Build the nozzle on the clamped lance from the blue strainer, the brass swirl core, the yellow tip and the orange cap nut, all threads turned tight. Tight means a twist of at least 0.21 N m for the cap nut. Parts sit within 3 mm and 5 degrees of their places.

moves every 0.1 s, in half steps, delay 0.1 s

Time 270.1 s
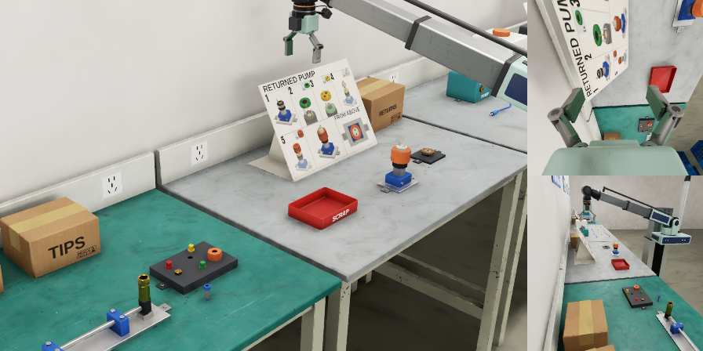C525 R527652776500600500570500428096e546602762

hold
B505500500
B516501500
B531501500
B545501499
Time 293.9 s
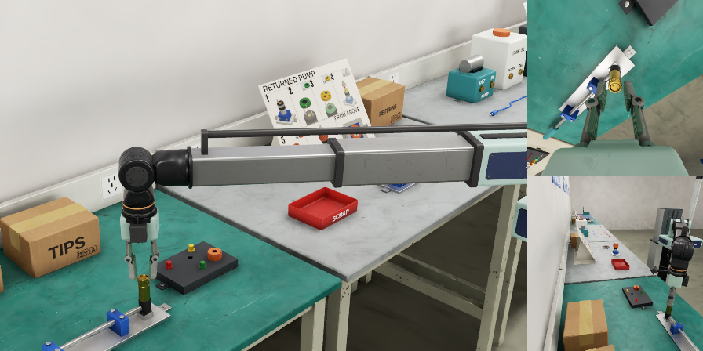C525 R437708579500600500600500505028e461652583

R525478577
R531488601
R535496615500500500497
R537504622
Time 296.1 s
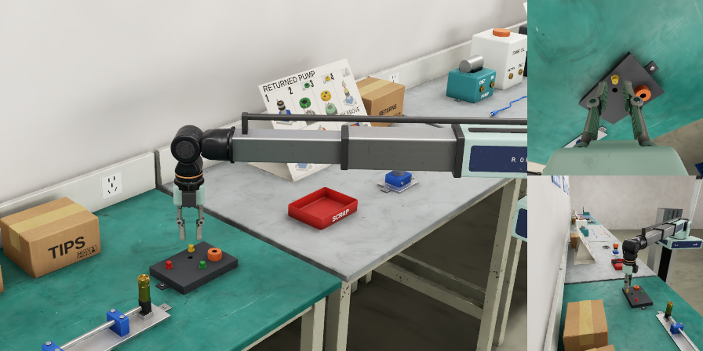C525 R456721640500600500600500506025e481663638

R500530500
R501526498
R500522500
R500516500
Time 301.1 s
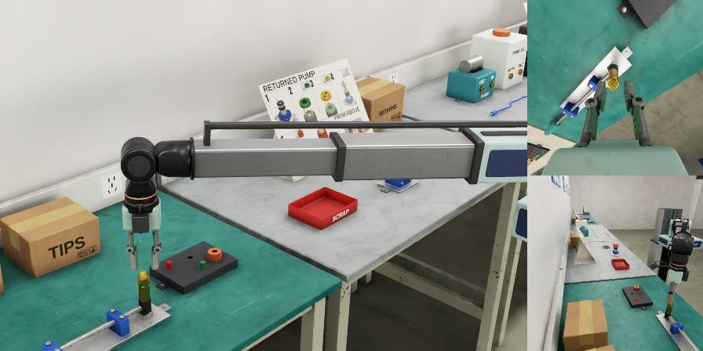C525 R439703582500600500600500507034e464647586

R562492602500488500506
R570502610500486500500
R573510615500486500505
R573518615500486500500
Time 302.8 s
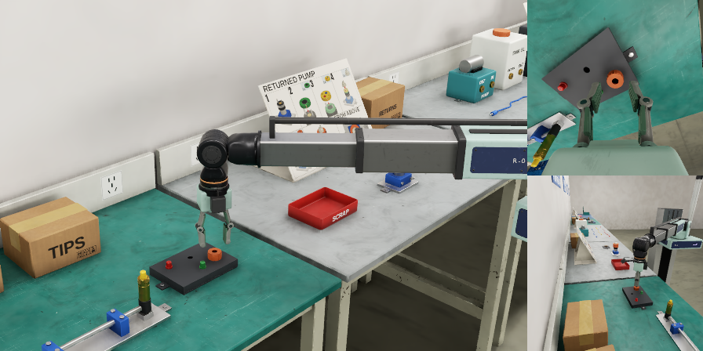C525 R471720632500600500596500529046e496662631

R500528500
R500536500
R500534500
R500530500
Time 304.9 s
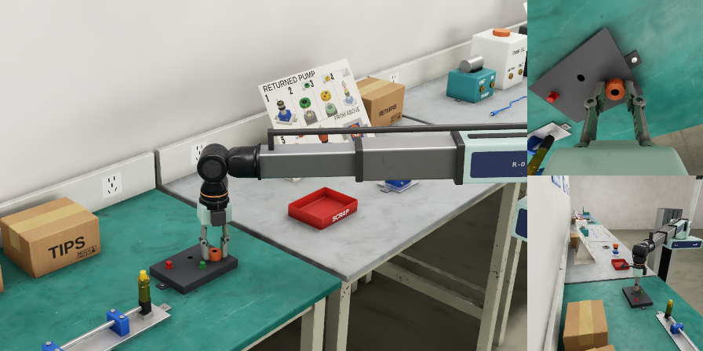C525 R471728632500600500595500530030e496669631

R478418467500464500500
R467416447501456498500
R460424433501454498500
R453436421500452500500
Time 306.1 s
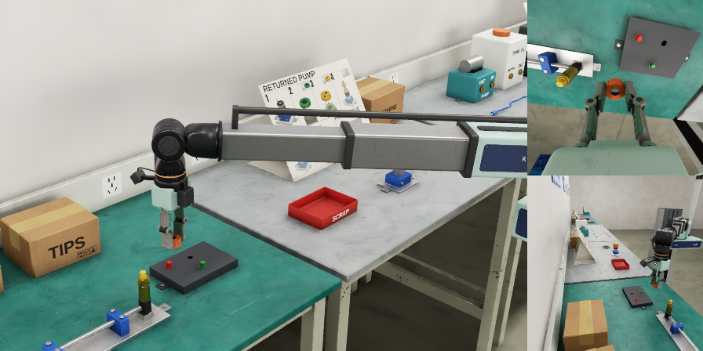C525 R448701596500600501546499589030e471645596

R442502408498456501500
R452512423499462502500
R464518441499470502500
R479516463
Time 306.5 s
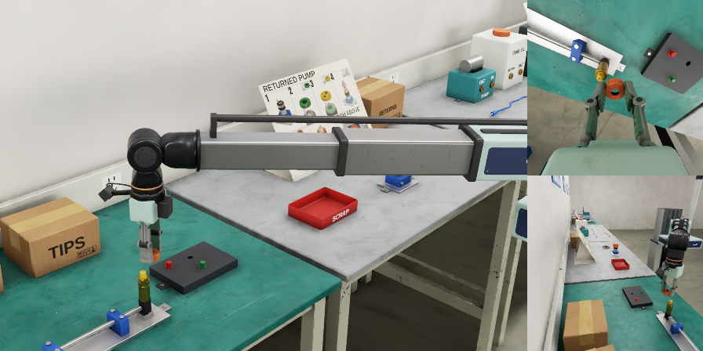C525 R440701583500600500525500597030e464646587

R490508483500492500500
hold
hold
hold
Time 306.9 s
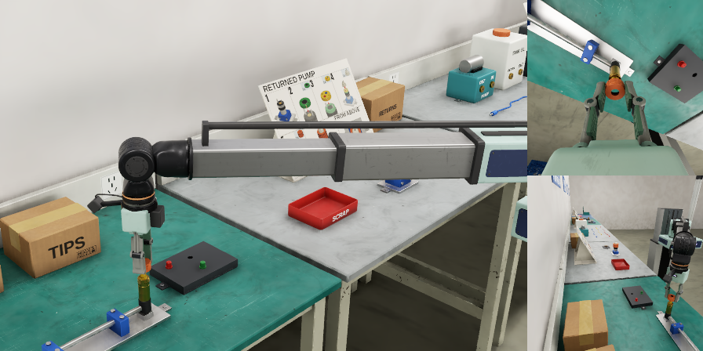C525 R437703578500600500517500598030e462647582

R500510500
R500520500
R500526500
R500524500
R500520500
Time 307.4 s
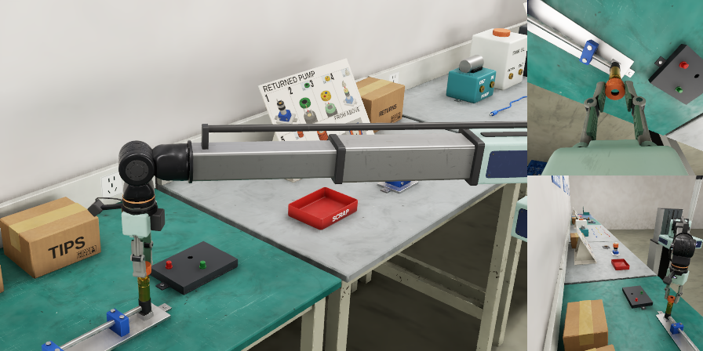C525 R437706578500600500517500598030e462649582

R500518500
R500516500
R500512500
R500510500
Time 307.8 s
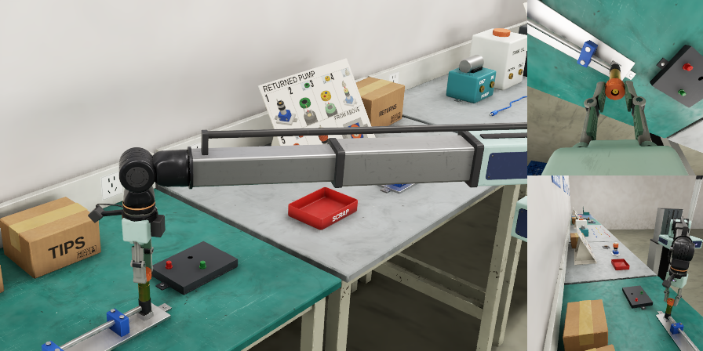C525 R437709578500600500517500598030e462652582

hold
hold
R500504500500544500500
R500504500500590500500
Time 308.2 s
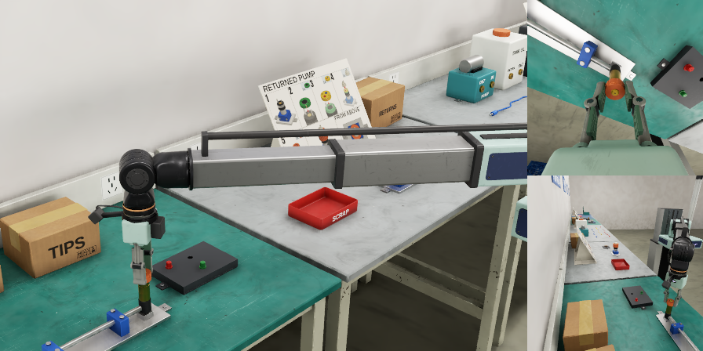C525 R437709578500600500518500598030e462653582

R500504500500626500500
R500504500500636500500
R500504500500640500500
R500504500500640500500
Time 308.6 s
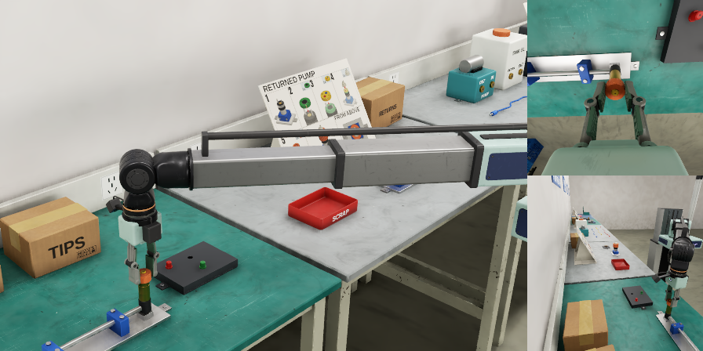C525 R437709578500600500582500557030e462653582

R500504500500642500500
R500504500500642500500
R500504500500642500500
R500504500500640500500
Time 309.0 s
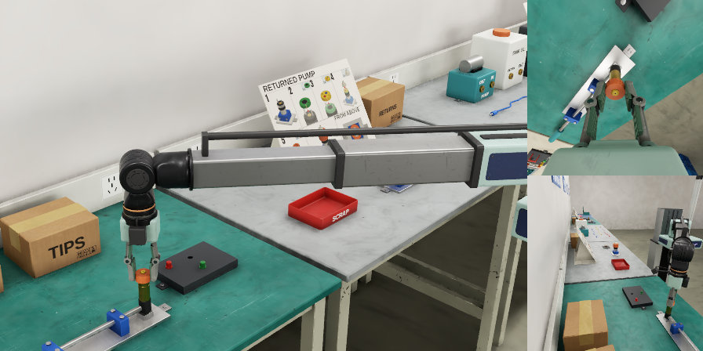C525 R437710578500600500598500479030e462653582

R500504500500640500500
R500504500500640500500
R500504500500642500500
R500504500500642500500
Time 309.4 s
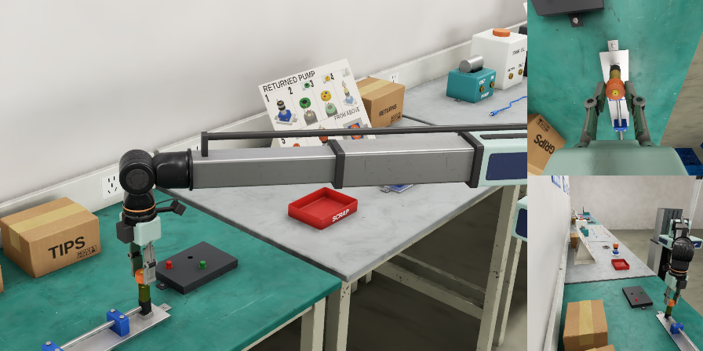C525 R437710578500600500561500421030e462653582

R500504500500642500500
R500504500500642500500
R500504500500640500500
R500504500500640500500
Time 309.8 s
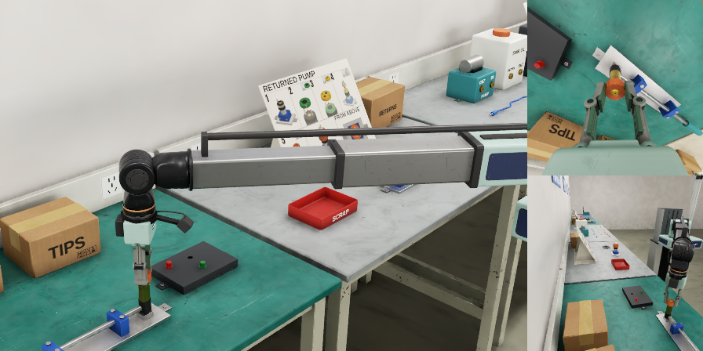C525 R437710578500600500474500403030e461653582

R500504500500640500500
R500504500500642500500
R500504500500642500500
R500504500500642500500
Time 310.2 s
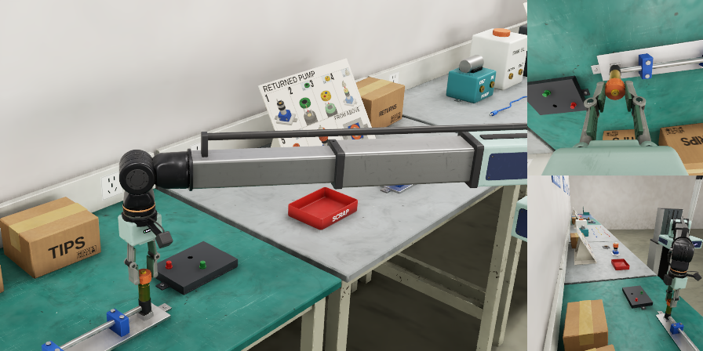C525 R437710578500600500418500443030e461653582

R500504500500642500500
R500504500500642500500
R500504500500640500500
R500504500500640500500
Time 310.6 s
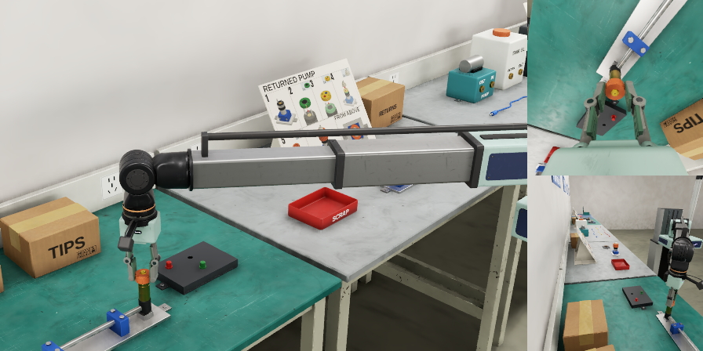C525 R437710578500600500402500521030e462653582

R500504500500640500500
R500504500500634500500
R500504500500596500500
R500504500500554500500
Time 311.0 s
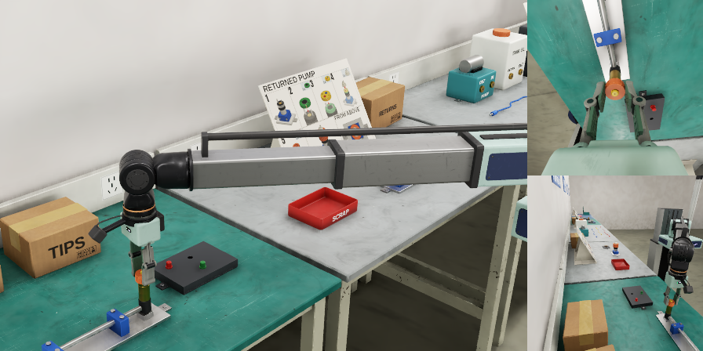C525 R437710578500600500451500587030e462653582

hold
hold
hold
hold
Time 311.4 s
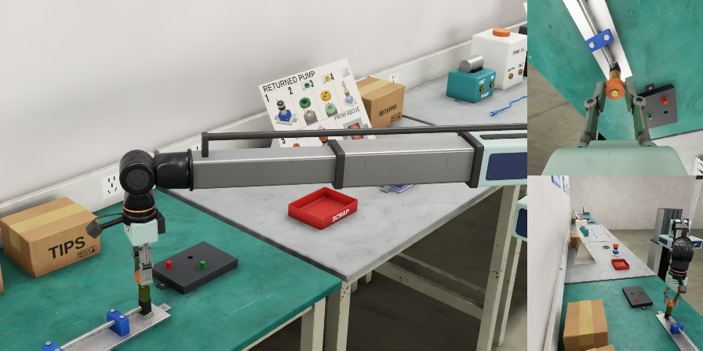C525 R437710578500600500459500591030e462653582

R500504500500500500510
hold
hold
hold
R500498500500476500500
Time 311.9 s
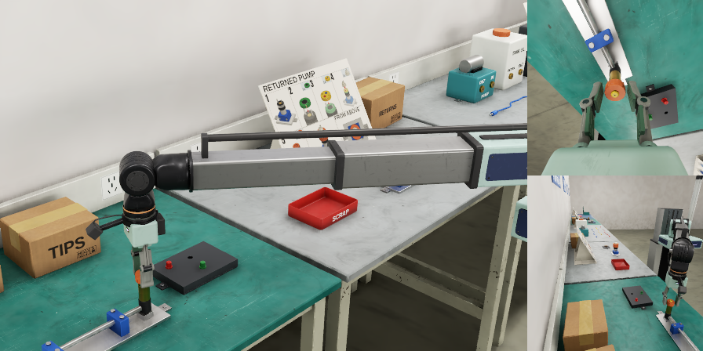C525 R437711578500600500458500591041e462654582

R500500500500432500500
R500500500500392500500
R500500500500370500500
R500500500500362500500
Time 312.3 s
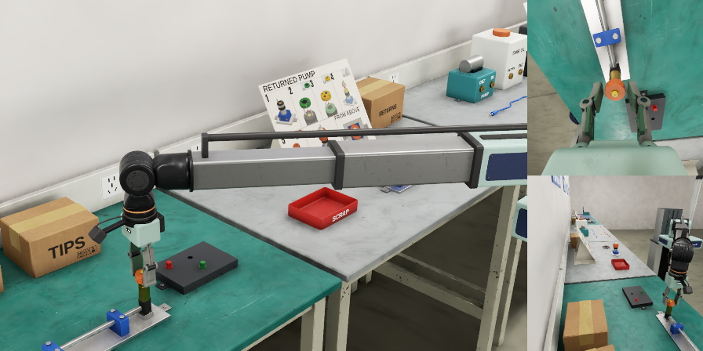C525 R437710578500600500426500567041e462654582

R500500500500358500500
R500498500500358500500
R500498500500358500500
R500500500500358500500
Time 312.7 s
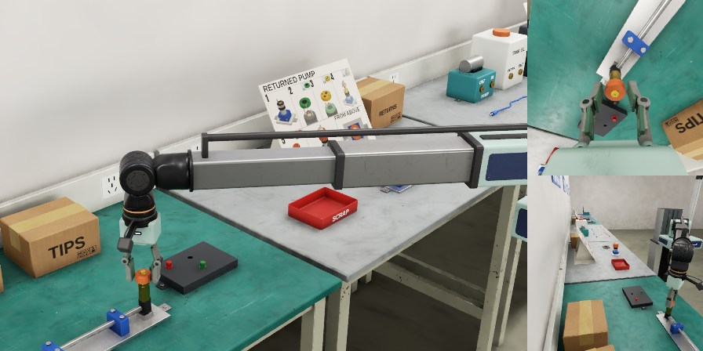C525 R437710578500600500400500503041e462654582

R500500500500358500500
R500500500500360500500
R500500500500360500500
R500500500500358500500
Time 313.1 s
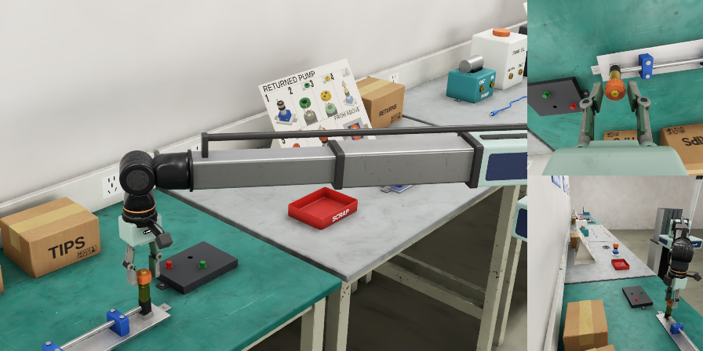C525 R437710578500600500430500428041e462654582

R500500500500358500500
R500500500500358500500
R500500500500358500500
R500500500500358500500
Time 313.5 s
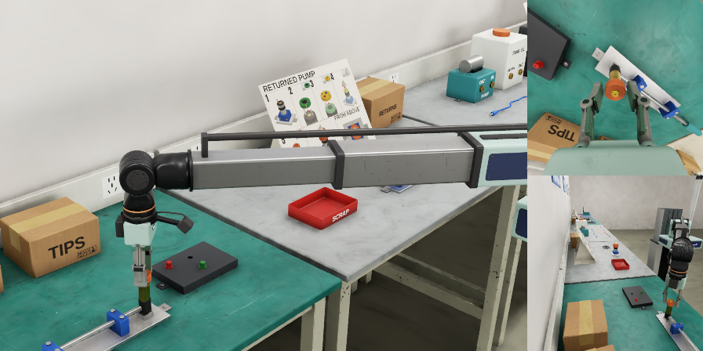C525 R437710578500600500515500401041e462654583

R500500500500358500500
R500500500500360500500
R500498500500360500500
R500498500500358500500
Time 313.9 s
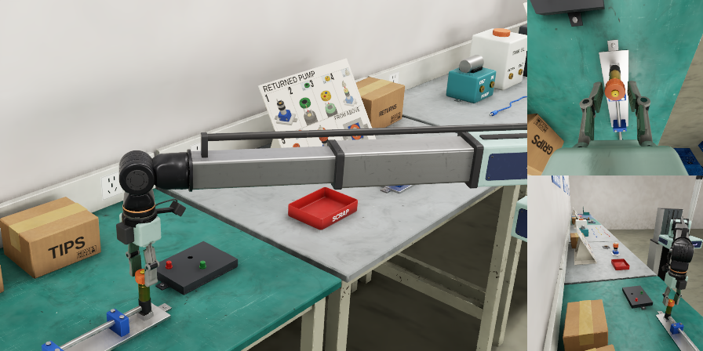C525 R437710578500600500577500436041e461654582

R500500500500358500500
R500500500500358500500
R500500500499358502500
R500500500499358502500
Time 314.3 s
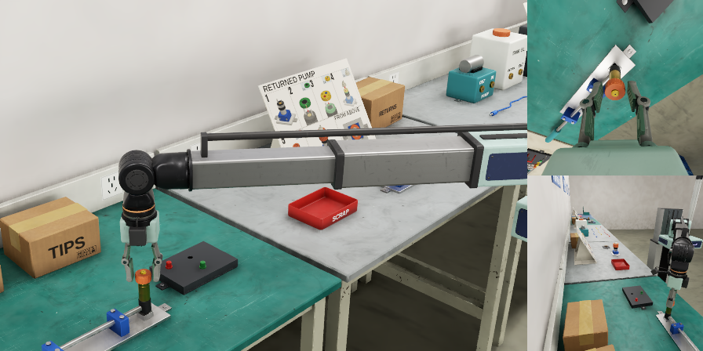C525 R437710578500600500599500512041e461654582

R500500500500358500500
R500500500500360500500
R500500500500360500500
R500500500500384500500
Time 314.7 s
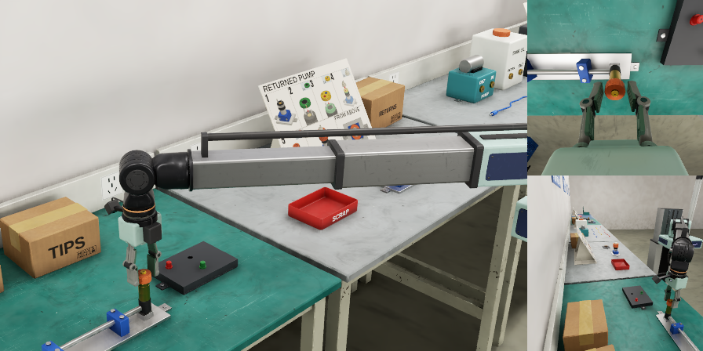C525 R437710578500600500558500581041e462654582

R500500500500426500500
hold
hold
R500500500500498500460
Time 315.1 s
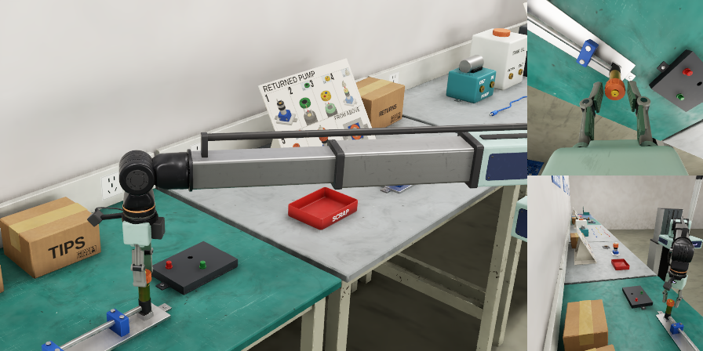C525 R437710578500600500511500599041e462654582

hold
hold
hold
hold
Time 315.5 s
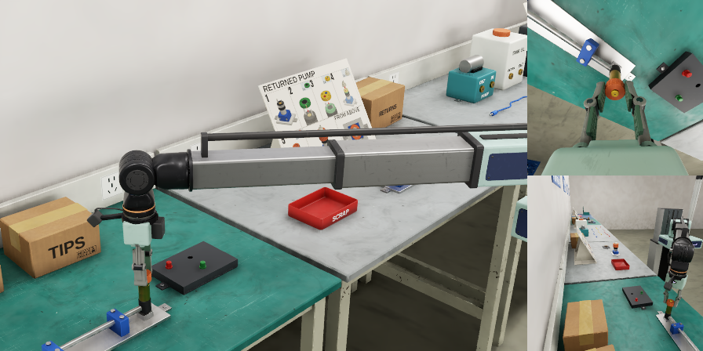C525 R437710578500600500510500600031e462654582

hold
R500500500500524500500
R500500500500568500500
R500500500500608500500
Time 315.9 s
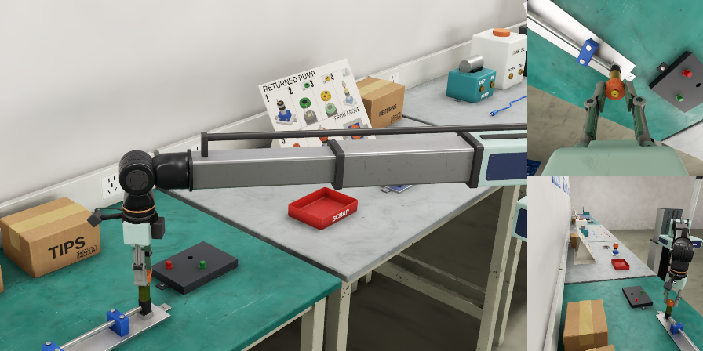C525 R437710578500600500517500599031e462654582

R500500500500632500500
R500500500500640500500
R500500500500642500500
R500500500500642500500
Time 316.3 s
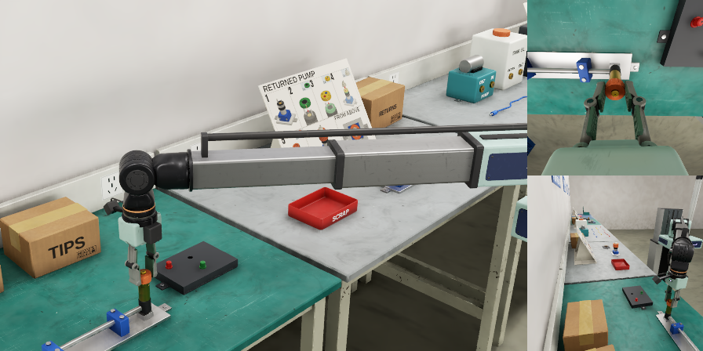C525 R437710578500600500572500569031e462654582

R500500500500642500500
R500500500500642500500
R500500500500640500500
R500500500500640500500
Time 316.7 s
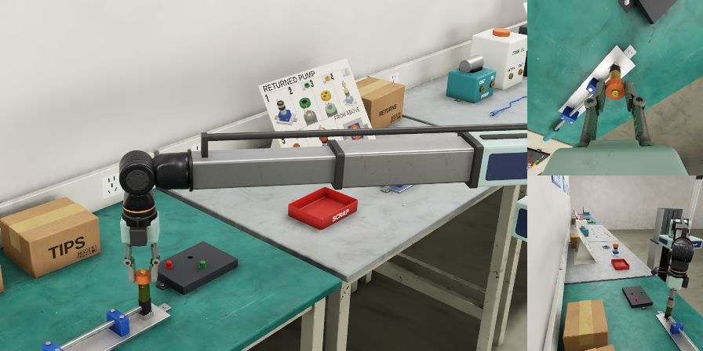C525 R437710578500600500600500494031e462654582

R500500500500642500500
R500500500500642500500
R500500500500642500500
R500500500500642500500
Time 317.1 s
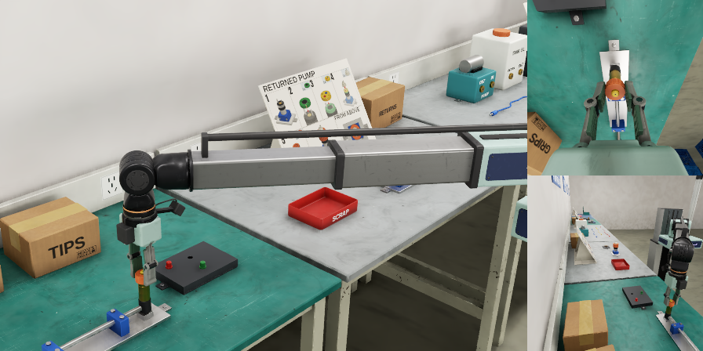C525 R437710578500600500564500423031e462654582

R500500500500642500500
R500500500500642500500
R500500500500642500500
R500500500500642500500
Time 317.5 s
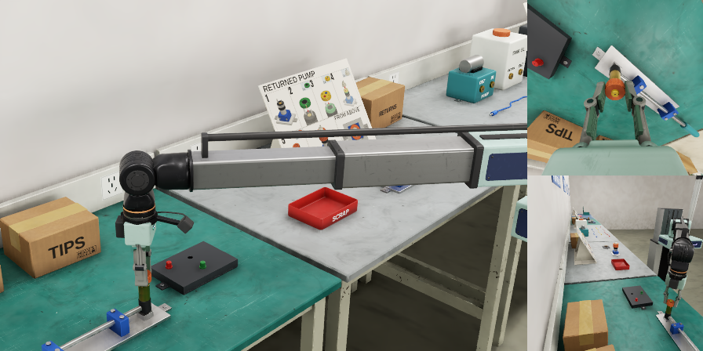C525 R437710578500600500487500401031e462654582

R500500500500642500500
R500500500500642500500
R500500500500642500500
R500500500500642500500
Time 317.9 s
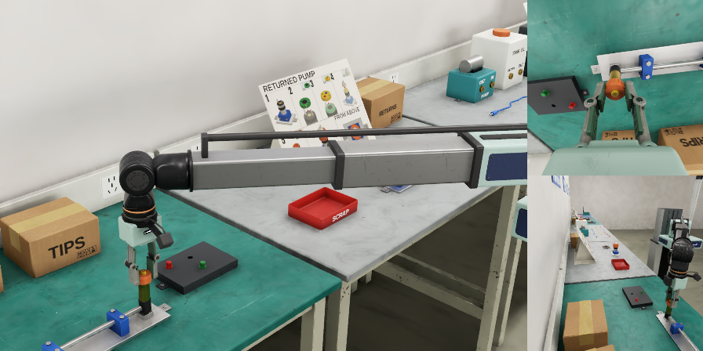C525 R437710578500600500418500442031e462654582

R500500500500642500500
R500500500500642500500
R500500500500642500500
R500500500500642500500
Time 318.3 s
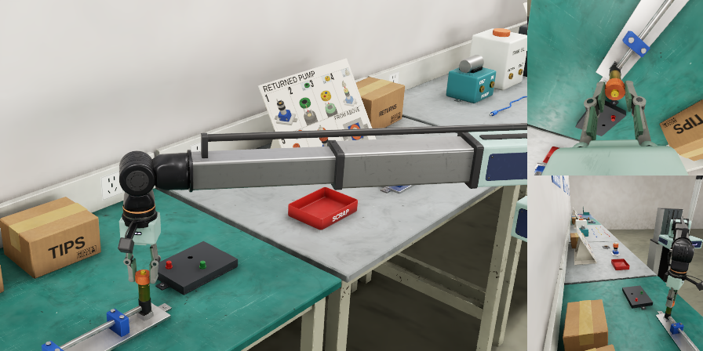C525 R437710578500600500405500531031e462654582

R500500500500642500500
R500500500500616500500
R500500500500572500500
hold
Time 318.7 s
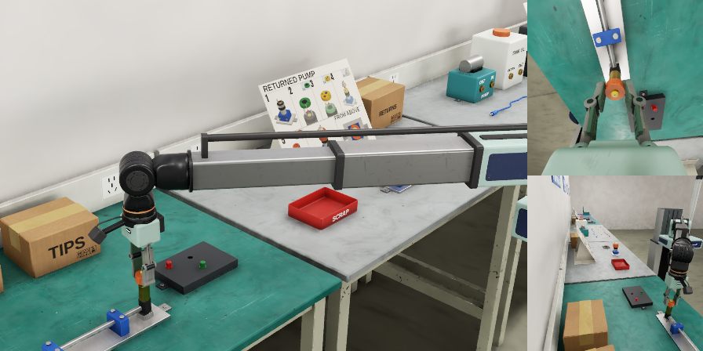C525 R437711578500600500446500584031e462654582

hold
hold
R500500500500502500500
hold
